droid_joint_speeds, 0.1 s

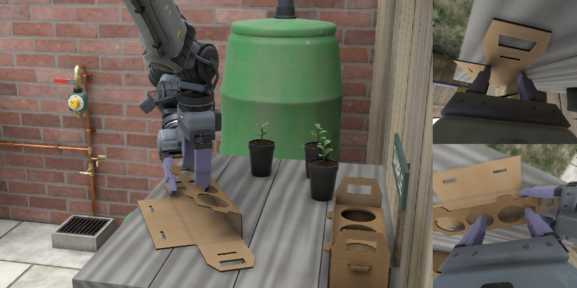R joints -30 20 -53 97 23 -59 36, 65 -76 76, 1 4 -100, 4 100 4, 84. L joints -2 25 -78 72 -11 -7 -8, 68 -16 21, -4 -66 -75, 100 -5 0, 58. Torso joints 764. Base. Camera -243 -1081 439, 31 91 -28, 94 -33 0

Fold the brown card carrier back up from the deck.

[-0.26, -0.06, 0.81, -0.14, -1.43, 0.66, 0.35, 0.11, 0.00, 0.00, 0.00, 0.00, 0.00, 0.00, 0.00, 0.38, 0.000, 0.000, 0.000, 0.00]
